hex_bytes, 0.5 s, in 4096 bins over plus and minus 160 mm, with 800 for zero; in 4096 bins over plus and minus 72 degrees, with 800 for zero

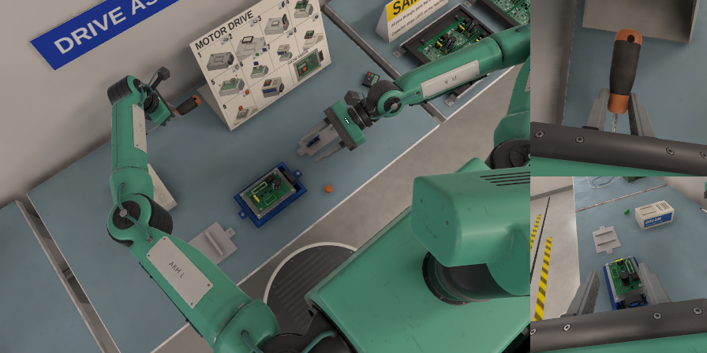R 122 848 383, -80 43 -42, -46 0 89, 52. L -265 995 565, 36 90 25, 58 0 -82, 26. Base. Camera 1064, 1 94 34, 100 -1 0

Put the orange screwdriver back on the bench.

8017FD7FE80080080086670E7809D47FF7FC7FCE37800800800
